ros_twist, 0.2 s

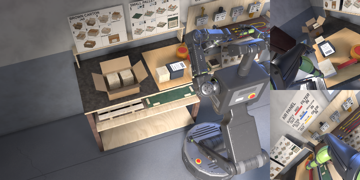R 465 -301 321, 52 84 -15, 84 -54 -9, 96, tips 15 -12 123, 21 106 124, 4 106 125, -13 107 122, -28 104 102. L 410 35 245, 21 8 -98, -1 -100 -8, 91, tips 15 7 125, 21 -97 127, 4 -101 125, -13 -102 122, -28 -101 104. Base. Camera -742 839 1481, 62 -15 -77, -30 -95 -6

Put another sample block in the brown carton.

right_twist: {linear: {x: 0.000, y: 0.000, z: 0.000}, angular: {x: 0.00, y: 0.00, z: 0.00}}
right_gripper: {position: 0.096}
right_thumb: {thumb_x: 0.000, thumb_y: 0.000, thumb_z: 0.000}
right_index: {index_x: 0.000, index_y: 0.000, index_z: 0.000}
right_middle: {middle_x: 0.000, middle_y: 0.000, middle_z: 0.000}
right_ring: {ring_x: 0.000, ring_y: 0.000, ring_z: 0.000}
right_little: {little_x: 0.000, little_y: 0.000, little_z: 0.000}
left_twist: {linear: {x: 0.000, y: -0.002, z: -0.042}, angular: {x: 0.00, y: 0.00, z: 0.00}}
left_gripper: {position: 0.094}
left_thumb: {thumb_x: 0.000, thumb_y: 0.014, thumb_z: -0.005}
left_index: {index_x: -0.001, index_y: -0.012, index_z: -0.005}
left_middle: {middle_x: 0.000, middle_y: -0.016, middle_z: 0.001}
left_ring: {ring_x: 0.000, ring_y: -0.012, ring_z: 0.000}
left_little: {little_x: 0.000, little_y: -0.007, little_z: -0.005}
cmd_vel: {linear: {x: 0.000, y: 0.000}, angular: {z: 0.00}}
